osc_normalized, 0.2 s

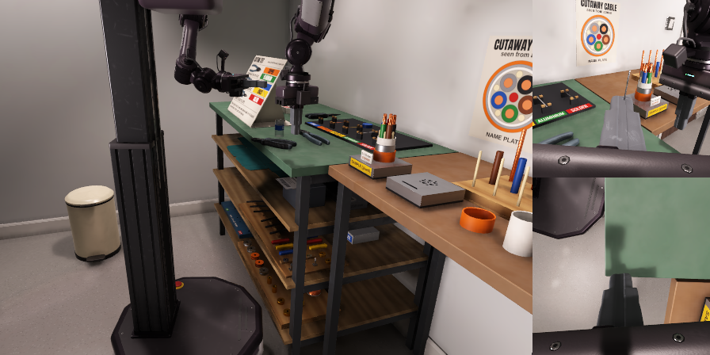R 339 -37 950, 0 0 -100, 91 40 0, 0. L 252 147 1055, 92 -40 0, -40 -92 1, 0. Base. Camera 210 -1052 1187, 4 94 -35, 100 -4 2

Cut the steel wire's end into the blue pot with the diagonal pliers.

[0.002, -0.002, -0.001, 0.000, 0.000, 0.000, 1.00, 0.003, -0.003, 0.000, 0.000, 0.000, 0.000, 1.00, 0.002, -0.006, 0.038]
